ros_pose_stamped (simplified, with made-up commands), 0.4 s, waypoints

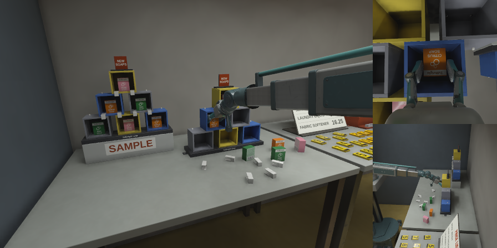R 870 38 172, 82 -1 -58, 1 100 0, 55. Base. Camera 77 427 400, 92 -28 -27, -30 -95 -4
pose: {position: {x: 0.8698, y: 0.0380, z: 0.1721}, orientation: {x: 0.002, y: 0.887, z: -0.003, w: 0.461}}
gripper: {position: 0.0554}
base: {forward: 0.0000, left: 0.0000, turn_left: 0.000}

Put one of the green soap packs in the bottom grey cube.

pose: {position: {x: 0.7911, y: 0.0282, z: 0.1656}, orientation: {x: -0.011, y: 0.922, z: 0.003, w: 0.388}}
base: {forward: 0.0000, left: 0.0002, turn_left: 0.000}
